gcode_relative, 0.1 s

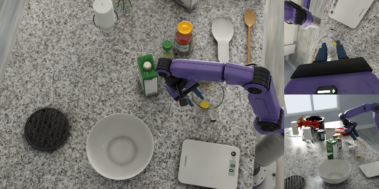R 393 18 241, -50 8 -86, 72 58 -37, 31. Camera 440 505 1520, 10 -35 -93, -98 -17 -4

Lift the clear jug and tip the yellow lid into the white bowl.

G91 G1 X0.5 Y9.2 Z-9.9 A3.8 B1.8 C9.0 S31.5
